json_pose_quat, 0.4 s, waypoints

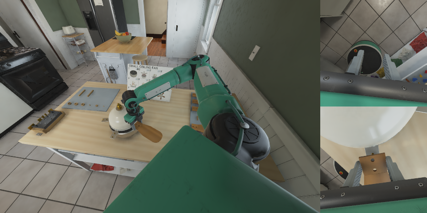R 474 -245 130, 0 0 -100, 17 -99 0, 51. L 245 556 299, 0 1 -100, 94 -35 0, 42. Base. Head -47 45. Camera 108 -59 677, 48 -52 -71, -73 -68 0
{"right": {"position": [0.474, -0.245, 0.130], "rotation": [0.001, 0.997, 0.083, -0.002], "gripper": 0.051}, "left": {"position": [0.245, 0.556, 0.299], "rotation": [0.002, -0.821, -0.571, -0.002], "gripper": 0.042}, "base": [0.000, 0.000, 0.000], "head": [-0.821, 0.786]}

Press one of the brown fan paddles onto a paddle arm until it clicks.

{"right": {"position": [0.474, -0.245, 0.106], "rotation": [0.005, 0.997, 0.078, 0.000], "gripper": 0.041}, "left": {"position": [0.245, 0.555, 0.299], "rotation": [0.001, -0.823, -0.568, -0.002]}, "base": [0.000, -0.001, 0.000]}
